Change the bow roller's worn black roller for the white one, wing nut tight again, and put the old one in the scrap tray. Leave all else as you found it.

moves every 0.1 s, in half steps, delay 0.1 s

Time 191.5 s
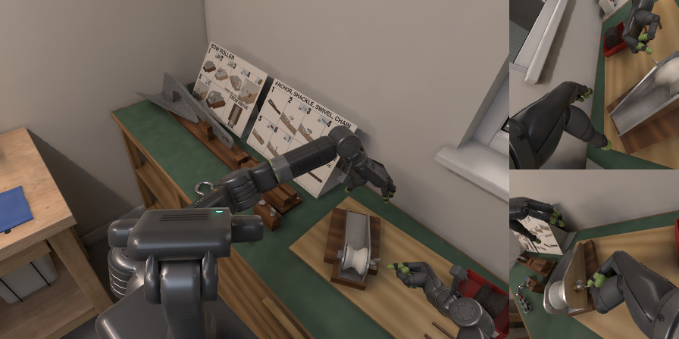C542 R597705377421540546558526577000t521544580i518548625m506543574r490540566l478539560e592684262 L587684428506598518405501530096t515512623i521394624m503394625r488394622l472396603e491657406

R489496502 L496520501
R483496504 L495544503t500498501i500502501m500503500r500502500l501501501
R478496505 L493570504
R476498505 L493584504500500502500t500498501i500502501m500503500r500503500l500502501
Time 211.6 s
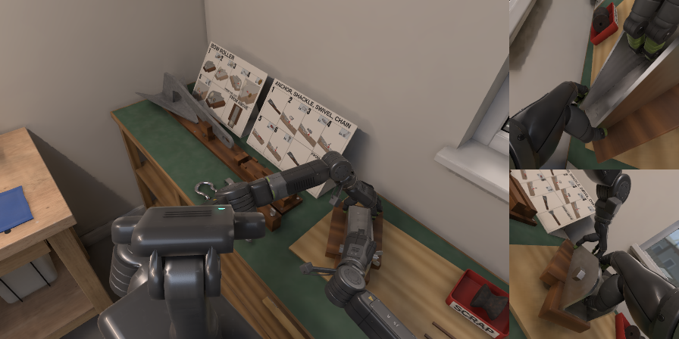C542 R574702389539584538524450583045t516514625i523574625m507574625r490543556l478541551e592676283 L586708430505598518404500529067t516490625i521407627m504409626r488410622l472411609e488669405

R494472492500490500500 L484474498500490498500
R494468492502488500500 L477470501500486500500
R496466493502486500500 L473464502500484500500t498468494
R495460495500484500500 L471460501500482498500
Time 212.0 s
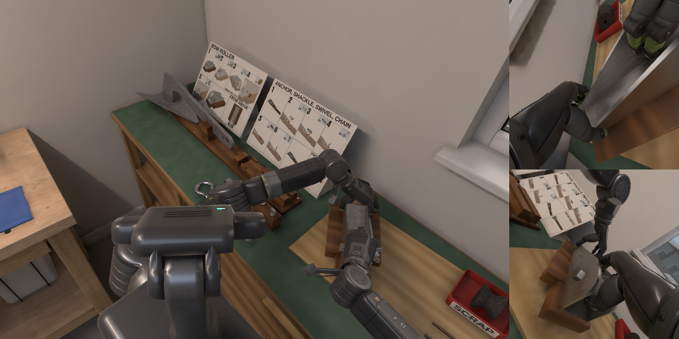C542 R574698389536584542518450585045t516514625i523574625m507574625r490543556l478541551e594673280 L582704430503598518402499521067t515490625i521407627m504409626r488409622l472411609e483669407

R493458494500482500500e518466486 L469460501502480499500
R494456492500480500500e518464484 L467458500502478500500
R494456492500480500500e519462482 L466456498500478500500
R494456492500480500500e516464483 L466456498500478500500
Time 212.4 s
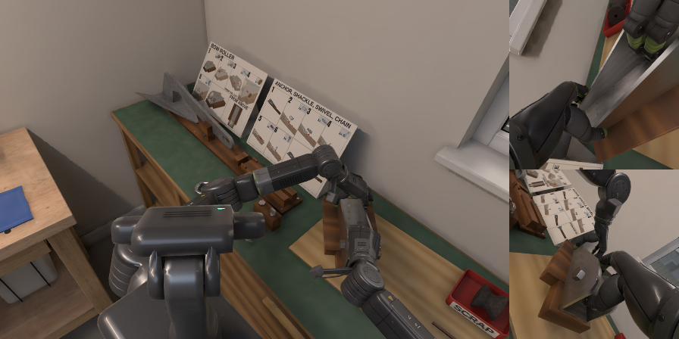C542 R573692389530584546506450587045t516514625i523574625m507574625r490543556l478541551e598667277 L576698431501598519400499507067t515490625i521407627m504409626r488409622l472411609e477669411

R494456492500480500500e514462483 L466456498500478498500e474490514
R496458493500480502500e514462485 L466456496500480498500e476488513
R496458493500480502500e512460486 L466458496502480500500e479488511
R496460491500482500500e511462488 L468460494502480500500e485490509
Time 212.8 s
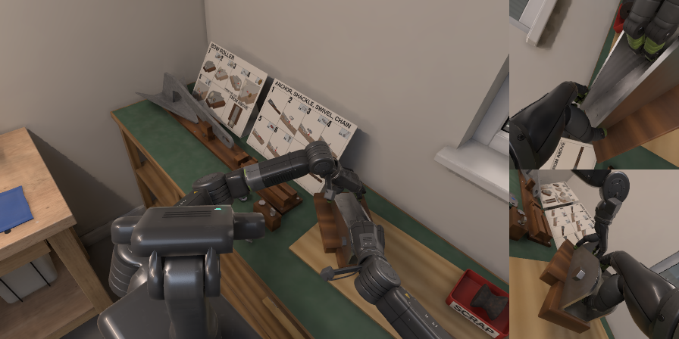C542 R572686389523584549494451587045t517514625i523574625m507574625r490543556l478541551e600661274 L569692431499598519400500494067t515490625i521407627m504409626r488409622l472411609e471668413

R496462493502484500500e509464490 L473462493502482500500e488492507
R498466493502486500500e508466492 L477466494500486500500e490492506
R498470493500490500500e505470495 L481470495500488500500e493492504
R498474493500492500500e503476497 L485476494500490500500e495494503
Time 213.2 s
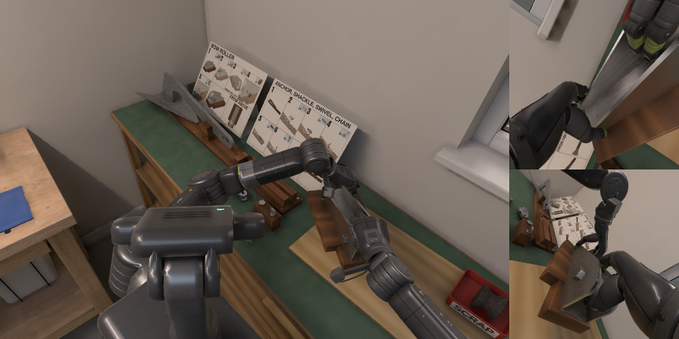C542 R572682389518584552485450586045t517514625i523574625m507574625r490543556l478541551e602655272 L564688430497598518401500483067t515490625i521407627m504409626r488409622l472411609e468667415

R496478493e502482499 L491478496e500494502
Re502488500 L495482497e502496500
Le502498499
hold
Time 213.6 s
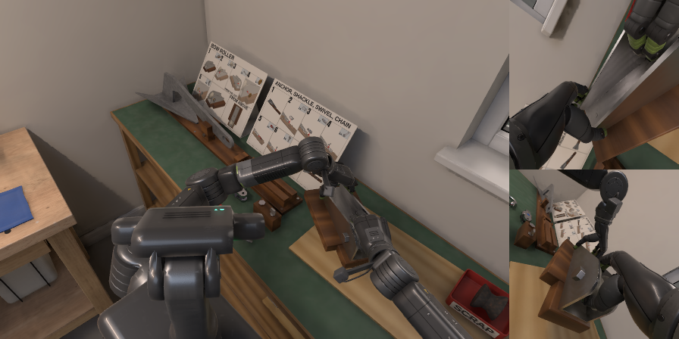C542 R572681389517584552483450585045t517514625i523574625m507574625r490543556l478541551e602654271 L563687430496598518402499481067t515490625i521407627m504409626r488409622l472411609e468667415

hold
B500502501
R498486493500500500500 B501507504
B503515508
B505524513
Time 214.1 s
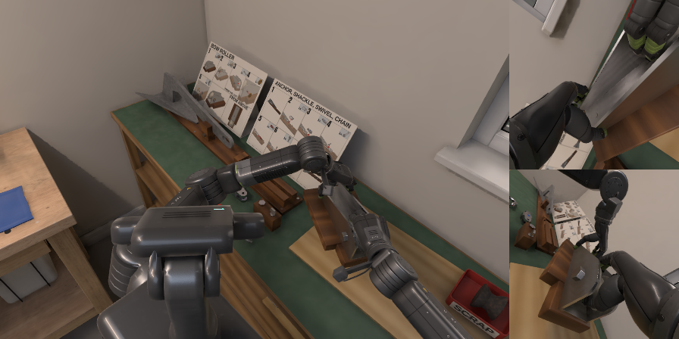C542 R570681391516584553482450585045t517514625i523574625m507574625r490543556l478541551e601654275 L561686432495598518402499480067t515490625i521407627m504409626r488409622l472411609e465667417

L492490506500498498500 B506532517
B507539522
B508546525
B509551528
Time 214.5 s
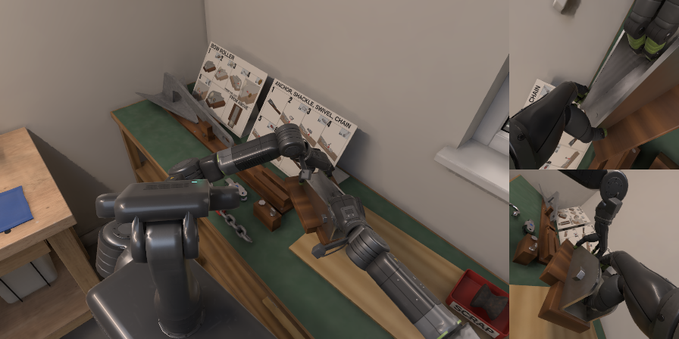C542 R554681411512584553477450584045t517514625i523574625m507574625r490543556l478541551e593654296 L543687451494598518403499474067t515490625i521407627m504409626r488409622l472411609e449667430

B509556530
B510560533
B510564535
B511567537
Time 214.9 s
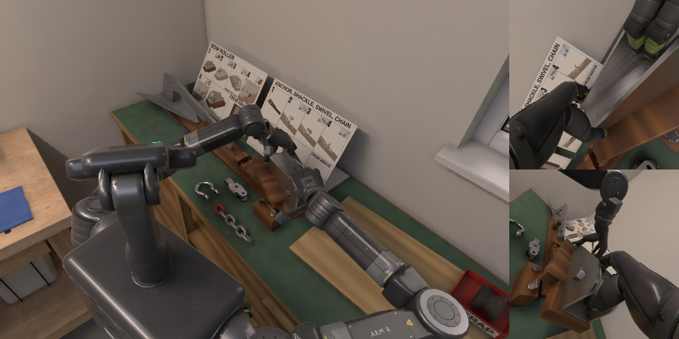C542 R529681438507584554469450581045t517514625i523574625m507574625r490543556l478541551e578654327 L514687477493598517406499465067t515490625i521407627m504409626r488409622l472411609e422667447

L494488499 B511568537
B511568537
B510568536
B510565535
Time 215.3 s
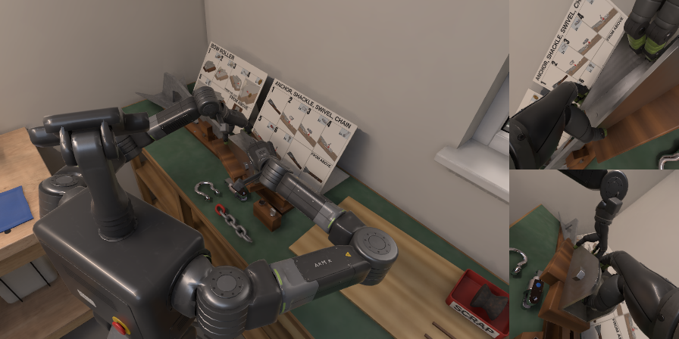C542 R495681467502584554461451577045t517514625i523574625m507574625r490543556l478541551e556654361 L476687504491598516411499455067t515490625i521407627m504409626r488409622l472411609e388667463

B510562534
R503484488 B510559532
B509554529
B508549527
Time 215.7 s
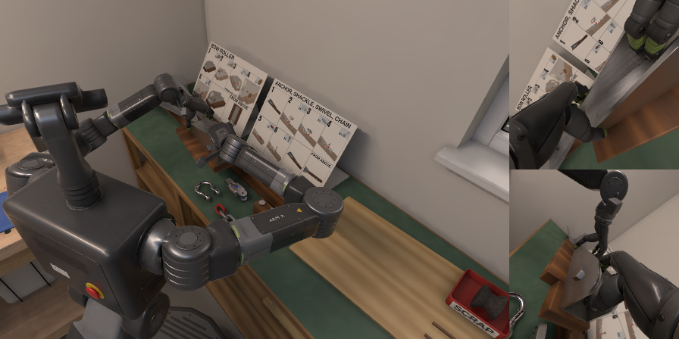C542 R465681488497584554453451573045t517514625i523574625m507574625r490543556l478541551e535654389 L442687523490598515415499447067t515490625i521407627m504409626r488409622l472411609e359667475

B507542523
B507535519
B505527515
B504519511
